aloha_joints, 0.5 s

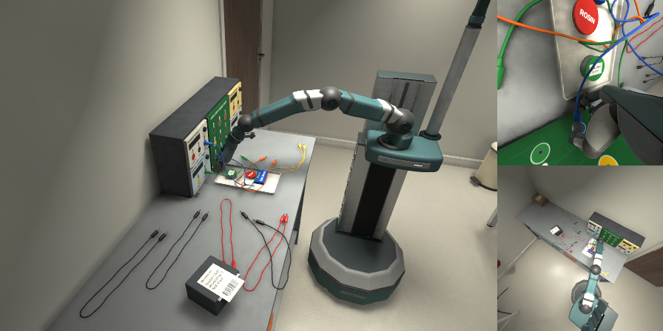R joints 71 65 49 30 -103, 285 -763 51, -37 -74 -57, 81 5 -59, 1, tips 18 34 106, 24 56 108, 6 45 63. Torso joints 620. Base. Camera 1389 -272 857, -78 -24 -58, -30 96 0
[1.239, 1.134, 0.851, 0.523, -1.789, 0.01, 0.018, 0.034, 0.106, 0.024, 0.056, 0.108, 0.006, 0.045, 0.063, 0.620, 0.000, 0.000, 0.000]

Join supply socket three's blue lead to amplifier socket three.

[1.239, 1.153, 0.818, 0.536, -1.791, 0.01, 0.019, 0.052, 0.096, 0.022, 0.041, 0.098, 0.007, 0.044, 0.062, 0.620, 0.000, 0.000, 0.000]
